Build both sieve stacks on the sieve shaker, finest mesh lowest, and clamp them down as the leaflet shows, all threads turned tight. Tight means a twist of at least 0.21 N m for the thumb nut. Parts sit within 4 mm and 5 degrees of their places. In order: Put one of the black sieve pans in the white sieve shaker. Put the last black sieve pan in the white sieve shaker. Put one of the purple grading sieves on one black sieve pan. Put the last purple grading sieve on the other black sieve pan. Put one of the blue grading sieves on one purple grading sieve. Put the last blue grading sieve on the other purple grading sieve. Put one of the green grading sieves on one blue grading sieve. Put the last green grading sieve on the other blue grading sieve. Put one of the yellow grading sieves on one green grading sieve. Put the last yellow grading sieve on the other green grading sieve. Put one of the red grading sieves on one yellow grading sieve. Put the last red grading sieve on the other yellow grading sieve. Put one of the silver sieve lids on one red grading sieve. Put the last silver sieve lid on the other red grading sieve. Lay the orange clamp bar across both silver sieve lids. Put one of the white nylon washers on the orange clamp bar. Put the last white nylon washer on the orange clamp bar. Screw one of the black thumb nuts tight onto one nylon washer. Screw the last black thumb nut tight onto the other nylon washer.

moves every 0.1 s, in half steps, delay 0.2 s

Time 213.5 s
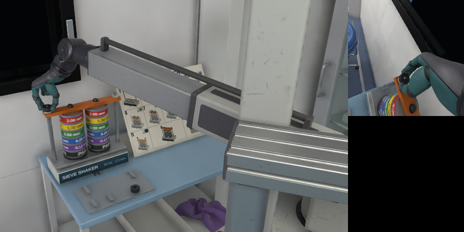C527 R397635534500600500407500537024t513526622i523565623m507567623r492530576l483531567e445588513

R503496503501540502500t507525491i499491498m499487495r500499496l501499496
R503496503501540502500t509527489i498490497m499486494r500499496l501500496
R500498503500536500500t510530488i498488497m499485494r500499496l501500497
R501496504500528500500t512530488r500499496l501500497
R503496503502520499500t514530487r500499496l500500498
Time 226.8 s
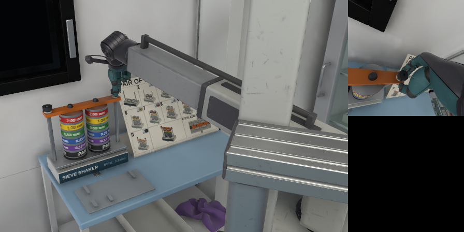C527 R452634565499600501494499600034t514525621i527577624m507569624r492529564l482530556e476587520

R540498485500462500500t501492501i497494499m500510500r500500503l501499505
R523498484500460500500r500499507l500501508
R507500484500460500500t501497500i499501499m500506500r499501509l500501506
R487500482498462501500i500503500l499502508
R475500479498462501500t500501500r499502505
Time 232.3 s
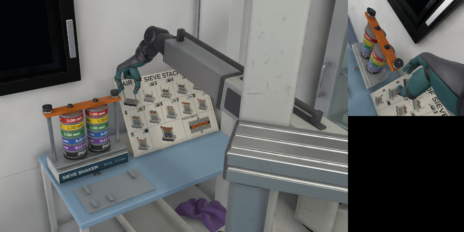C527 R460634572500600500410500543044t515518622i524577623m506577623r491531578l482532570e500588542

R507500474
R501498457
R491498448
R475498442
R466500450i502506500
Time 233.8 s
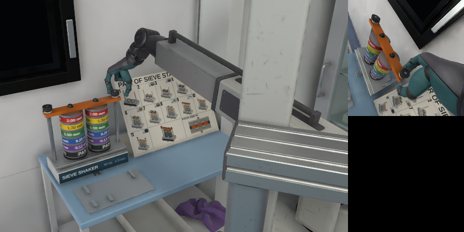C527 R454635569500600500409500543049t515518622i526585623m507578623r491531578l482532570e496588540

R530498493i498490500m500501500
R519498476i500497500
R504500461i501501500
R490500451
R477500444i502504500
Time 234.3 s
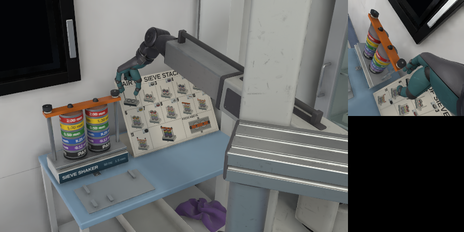C527 R461635567500600500410500543043t515518622i522574623m506578623r491531578l482532570e501588538

R468500452i502507501
R462500464
R462502482i500501500m502510503
R471502509m502511503
R480500529i500499500m501503501
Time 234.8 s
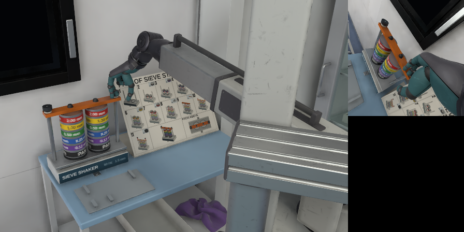C527 R453635556500600500410500543044t515518622i524578623m506576623r491531578l482532570e495588528

R497498547m500499500
R514498554m499498499
R528498555m499497499
R538500552m498495499
R543500537i498497500m499496499
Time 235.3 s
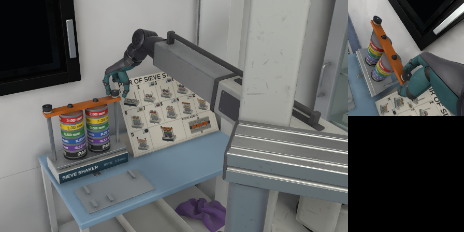C527 R452635567500600500410500543048t515518622i525580623m507580623r491531578l482532570e494588538

R547500516i498493500m500499500
R539498491i499494500
R525498471i500499500
R508500457
R493500448
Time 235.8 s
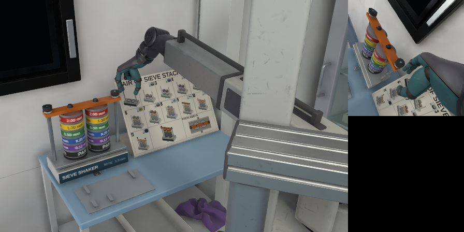C527 R461635569500600500410500543044t515518622i523576623m506577623r491531578l482532570e502588539

R478498445i501502500
R469498450i501503500
R461500465i500501500m501505501
R459500488m501507501
R467500514m500503501
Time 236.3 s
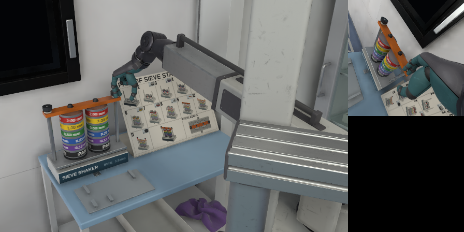C527 R456635556500600500410500543044t515518622i524578623m506575623r491531578l482532570e497588528

R479500531
R497498547m500499500
R514498554
R529500559
R538500555m498495499
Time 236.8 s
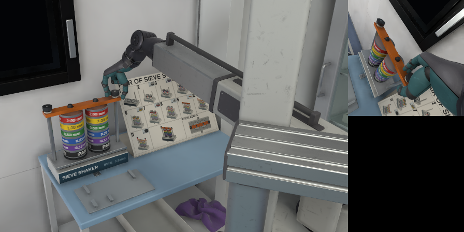C527 R451635564500600500410500543047t515518622i524578623m508581624r491531578l482532570e492588536

R546500537m499497499
R547498516i499494500
R538498489
R525498471i500499500
R508500457
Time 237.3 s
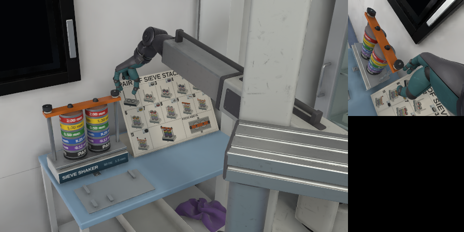C527 R460635571500600500410500543044t515518622i524577623m506577622r491531578l482532570e501588541

R493500448
R477498444i501502500
R469498450i501503500
R462500467m501504501
R459500488m501506502
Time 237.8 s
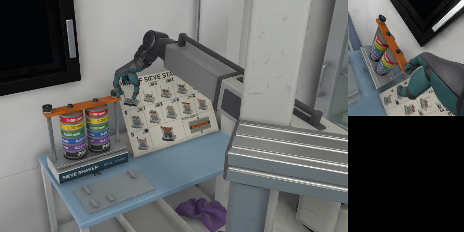C527 R458635558500600500410500543042t515518622i524577623m505573622r491531578l482532570e499588529

R467500514
R477500532m500501500
R487500553
R490500563m500499500
R496500545
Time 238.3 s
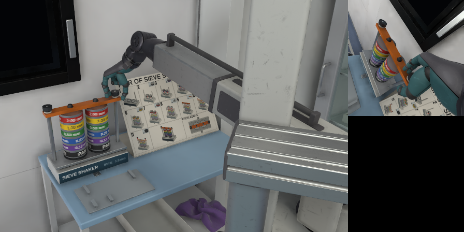C527 R449635562500600500410500543045t515518622i524578623m507579623r491531578l482532570e491588534

Rm500499500
R504498502
hold
Rt500502500i500498500m500498500
R503498500t500505500i500495500m500495500
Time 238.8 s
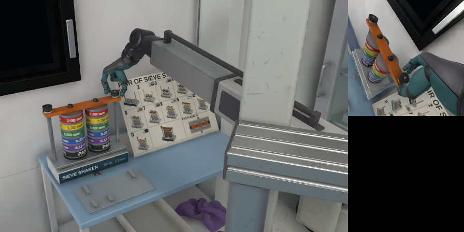C527 R449635567500600500410500543045t515518622i524578623m506577623r491531578l482532570e490588539

R503498497i500494500m500495500
Rt500504500i500494500m500494500
Rt500504500i500494500m500495500
Rt500504500i500494500m500494500
Rt500505500i500494500m500494500
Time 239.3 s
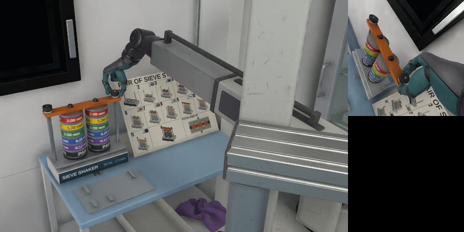C527 R449635567500600500410500543031t515523622i524570623m506570623r491531578l482532570e490588538

Rt500505500i500496500m500499500
Rt500506498i499495499m500496498
Rt502518494i498490498m499490496r500499497l501499498
Rt503528488i497484495m499484493r500499496l502499496
Rt504530487i497482495m499483493r500499496
R504498502500502500500t504530487i497482495m500483493r500499496l502499496
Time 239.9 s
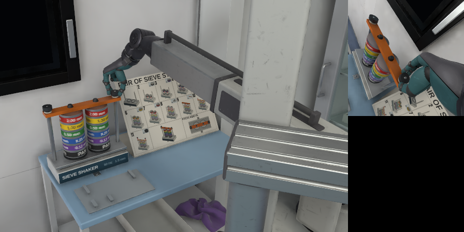C527 R449635567500600500410500543024t515528622i524566623m506567623r492530576l482532568e490588538

R503498503500516500500r500499496l501499496
R501498502500530500500r500499496l501499496
R501498502500538500500t505530487r500499496l501499496
R501498502501538502500r500499496l501500497
R503498503501538502500t508531487m498482493r500499496
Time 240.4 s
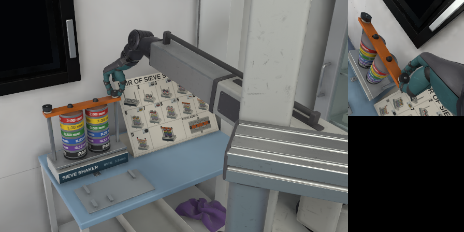C527 R448635567500600500418500558023t512528622i524565623m507567623r492529571l484530561e489588534

R504498502500540500500t509531486r500499496l500501498
R503498503500540500500
R503498503500540500500
R503498503500538500500t510531486r500500497l500500499
R504498502500538500500
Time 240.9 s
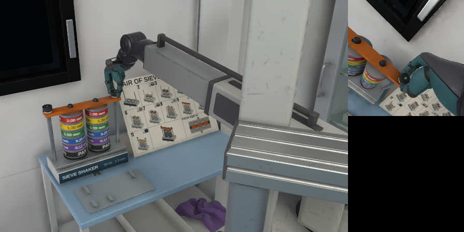C527 R448635567499600500443500582023t511527622i524564623m506567623r492528567l484531557e484588528

R505498503500530500500
R505498503502520499500
R505498503502514499500t510531487m499481492r500501498
R505498503499514498500
R505498503499514498500
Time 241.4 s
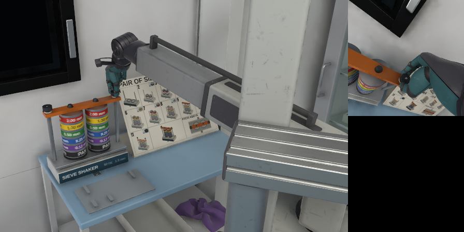C527 R448635567499600501463499593022t512528622i523563623m506567623r492528565l483531556e479588524

R507498502500514500500t511531486
R507498502500514500500
R507498502500514500500
R503498500500498500500
R504498502500492500500
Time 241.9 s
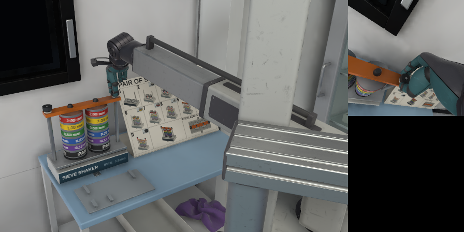C527 R448635567499600501474499597022t512528622i524563623m507567623r492528564l483531556e477588523

R504498502t512531486
hold
hold
Rt507522492i499490498m499486495
R504496502t502507498i500497499m500496498r500500499
Rt499500500i500501500m500501500r500499500
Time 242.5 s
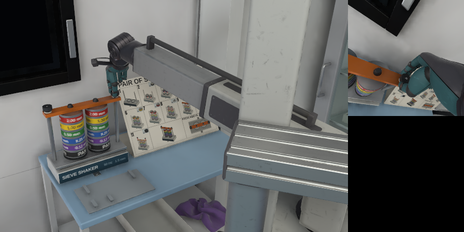C527 R448635567499600501470499596022t515528622i524563623m506567623r492528564l483531556e477588523

R504492502t500499500r499500500
R503474500i499502500m500501500r500501500
R504456499t500500499
R508442494t500497500i500503500m500503500r500500499
R514440486t500494500i500509500m500506500r500500504l499501504
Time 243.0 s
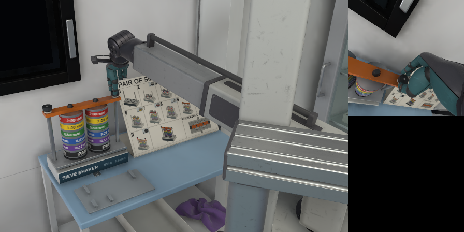C527 R448630567499600501471499596026t515526622i523565623m507569623r492529565l483531556e477584523

R527450473t500492500i500510499m500508499r499501507l500500505
R536464459t500491500i500511499m500509499r499501505l500501509
R549478443t500491500i500511500m500510500r499502508l500501507
R557486431t500490500i500511500m500510500r500501503l500500504
R562492428t500489500i500511500m500511500r500501503l500500502
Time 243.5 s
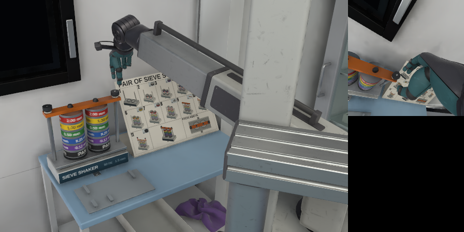C527 R455619558499600501471499596050t515515622i524580623m507581623r492530573l483531564e484575515

R557492431t500489500i500510499m500511500r500501503l500501502
R546494446t500492500i500508499l500501502
R532496463i500504499l500501504
R519498482
hold
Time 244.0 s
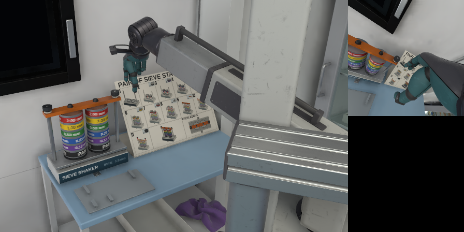C527 R468618542499600501471498596078t515501622i524594622m507595623r491531578l482532568e497574500

hold
Rl500500501
hold
hold
hold
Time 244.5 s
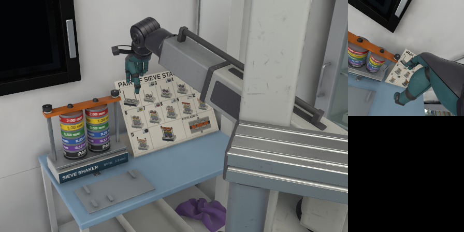C527 R468618542499600501471499596079t515501622i524595622m507595623r491532578l482532570e498574499

hold
hold
hold
hold
hold
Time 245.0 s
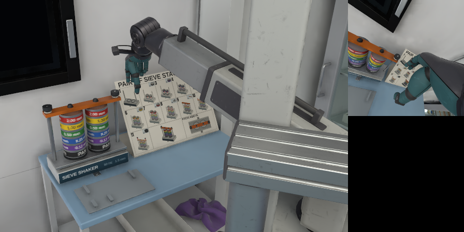C527 R468618542499600501471499596079t515501622i524595622m507595623r491532578l482532570e498574499

done
